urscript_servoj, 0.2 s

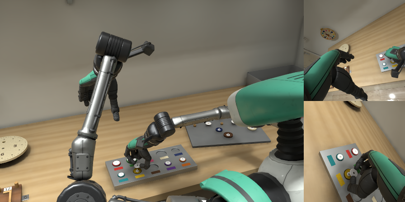R joints 104 6 -87 86 -123 76 -115, 554 144 875, -1 1 -100, 95 32 -1, 9, tips 17 29 106, 18 63 108, 6 43 66, -10 41 59, -21 40 54. L joints 121 59 -49 102 84 -115 38, 467 285 1185, 0 0 -100, -100 0 0, 96, tips 15 12 123, 21 -106 124, 4 -106 125, -13 -107 122, -28 -104 102. Torso joints 148. Base. Camera -242 613 1578, 75 -50 -44, -57 -82 -3
servoj([1.8140, 0.1070, -1.5104, 1.5048, -2.1545, 1.3223, -2.0099]) # right
rq_move(230) # right
set_thumb([0.017, 0.029, 0.106]) # right
set_index([0.018, 0.063, 0.108]) # right
set_middle([0.006, 0.043, 0.066]) # right
set_ring([-0.010, 0.041, 0.059]) # right
set_little([-0.021, 0.040, 0.054]) # right
servoj([2.1122, 1.0298, -0.8533, 1.7805, 1.4624, -1.9995, 0.6604]) # left
rq_move(0) # left
set_thumb([0.015, 0.012, 0.123]) # left
set_index([0.021, -0.106, 0.124]) # left
set_middle([0.004, -0.106, 0.125]) # left
set_ring([-0.013, -0.107, 0.122]) # left
set_little([-0.028, -0.104, 0.102]) # left
set_torso([0.148])
set_base([0.000, 0.000, 0.0000])

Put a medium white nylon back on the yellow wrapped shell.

servoj([1.8086, 0.0971, -1.5190, 1.4963, -2.1648, 1.3061, -2.0196]) # right
rq_move(239) # right
set_thumb([0.017, 0.030, 0.105]) # right
set_index([0.018, 0.059, 0.107]) # right
set_base([0.000, 0.000, 0.0003])
